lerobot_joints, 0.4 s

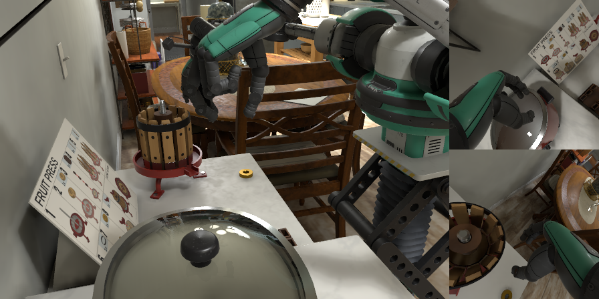R joints 105 63 -95 101 71 -104 112, 492 -353 241, -2 18 -98, 22 -96 -18, 56, tips 15 11 124, 24 81 125, 6 82 125, -10 40 66, -22 39 60. L joints 104 60 -65 87 86 -88 12, 536 312 429, -1 -1 -100, -96 27 0, 33, tips 15 -22 124, 23 -71 126, 6 -71 125, -10 -40 66, -22 -39 59. Torso joints 316. Base. Camera 649 781 591, -20 -89 -42, -97 23 -3
{"right_j1.pos": 104.8, "right_j2.pos": 63.1, "right_j3.pos": -95.5, "right_j4.pos": 101.1, "right_j5.pos": 70.7, "right_j6.pos": -103.5, "right_j7.pos": 111.8, "right_grip.pos": 58, "right_thumb_x.pos": 14.8, "right_thumb_y.pos": 11.2, "right_thumb_z.pos": 124.4, "right_index_x.pos": 24.2, "right_index_y.pos": 81.5, "right_index_z.pos": 125.5, "right_middle_x.pos": 6.3, "right_middle_y.pos": 82.0, "right_middle_z.pos": 125.0, "right_ring_x.pos": -9.8, "right_ring_y.pos": 40.5, "right_ring_z.pos": 65.9, "right_little_x.pos": -21.6, "right_little_y.pos": 38.8, "right_little_z.pos": 59.7, "left_j1.pos": 103.6, "left_j2.pos": 60.5, "left_j3.pos": -65.5, "left_j4.pos": 87.1, "left_j5.pos": 86.5, "left_j6.pos": -87.6, "left_j7.pos": 11.6, "left_grip.pos": 35, "left_thumb_x.pos": 15.1, "left_thumb_y.pos": -22.5, "left_thumb_z.pos": 124.3, "left_index_x.pos": 23.4, "left_index_y.pos": -70.9, "left_index_z.pos": 125.6, "left_middle_x.pos": 6.2, "left_middle_y.pos": -70.8, "left_middle_z.pos": 125.4, "left_ring_x.pos": -9.8, "left_ring_y.pos": -40.1, "left_ring_z.pos": 65.7, "left_little_x.pos": -21.7, "left_little_y.pos": -39.2, "left_little_z.pos": 59.2, "t1.pos": 316.3, "forward.pos": 0.0, "left.pos": 0.0, "turn_left.pos": 0.0}

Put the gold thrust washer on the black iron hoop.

{"right_j1.pos": 98.4, "right_j2.pos": 68.3, "right_j3.pos": -102.0, "right_j4.pos": 122.7, "right_j5.pos": 62.0, "right_j6.pos": -102.0, "right_j7.pos": 126.1, "right_grip.pos": 58, "right_thumb_x.pos": 14.9, "right_thumb_y.pos": 11.9, "right_thumb_z.pos": 124.4, "right_index_x.pos": 24.2, "right_index_y.pos": 81.7, "right_index_z.pos": 125.5, "right_middle_x.pos": 6.3, "right_middle_y.pos": 81.8, "right_middle_z.pos": 124.9, "right_ring_x.pos": -9.8, "right_ring_y.pos": 40.5, "right_ring_z.pos": 65.7, "right_little_x.pos": -21.4, "right_little_y.pos": 38.8, "right_little_z.pos": 59.8, "left_j1.pos": 103.8, "left_j2.pos": 60.4, "left_j3.pos": -65.4, "left_j4.pos": 87.0, "left_j5.pos": 86.4, "left_j6.pos": -87.8, "left_j7.pos": 11.6, "left_grip.pos": 35, "left_thumb_x.pos": 15.2, "left_thumb_y.pos": -22.5, "left_thumb_z.pos": 124.3, "left_index_x.pos": 23.4, "left_index_y.pos": -70.9, "left_index_z.pos": 125.5, "left_middle_x.pos": 6.2, "left_middle_y.pos": -70.8, "left_middle_z.pos": 125.4, "left_ring_x.pos": -9.9, "left_ring_y.pos": -40.0, "left_ring_z.pos": 65.3, "left_little_x.pos": -21.5, "left_little_y.pos": -39.1, "left_little_z.pos": 59.3, "t1.pos": 315.0, "forward.pos": -0.1, "left.pos": 0.0, "turn_left.pos": 0.0}
